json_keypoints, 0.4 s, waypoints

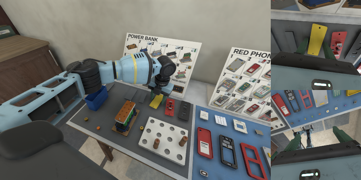R 371 -313 229, 0 0 -100, 0 -100 0, 110. L 615 122 17, 0 1 -100, -10 -99 -1, 52. Base. Head 28 43. Camera 203 39 465, 64 34 -68, 47 -88 0
{"right": {"points": [371.3, -313.0, 348.5, 371.3, -247.9, 228.6, 371.0, -377.9, 228.4]}, "left": {"points": [615.4, 120.2, 137.1, 611.8, 86.0, 16.6, 619.0, 157.8, 17.6]}, "base": [0.0, 0.0, 0.000], "head": [0.490, 0.752]}

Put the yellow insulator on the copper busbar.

{"left": {"points": [615.3, 120.3, 137.1, 612.9, 96.9, 16.7, 617.9, 146.9, 17.4]}, "base": [0.0, -0.2, 0.000]}
